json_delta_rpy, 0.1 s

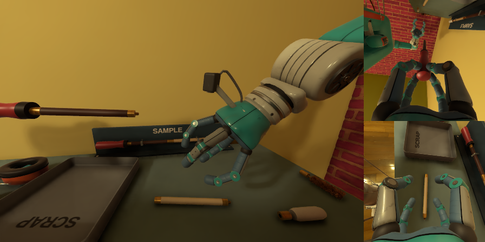R 363 -73 968, 20 68 -71, 70 -61 -38, 60, tips 0 -37 123, 36 0 123, 0 37 123, -36 0 123. L 408 304 1059, 0 -100 0, 59 0 -81, 21, tips 0 14 121, 15 0 121, 0 -20 122, -18 0 122. Base. Camera 169 -14 1091, 96 -14 -24, -15 -99 0

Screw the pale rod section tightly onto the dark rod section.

{"right": {"position": {"x": 0.1, "y": 1.9, "z": -3.4}, "rotation": {"roll": -4.1, "pitch": -0.1, "yaw": -1.3}, "grip": 0.47}, "left": {"position": {"x": 0.3, "y": 9.7, "z": -0.5}, "rotation": {"roll": -0.3, "pitch": 12.3, "yaw": 0.0}, "grip": 0.05}}
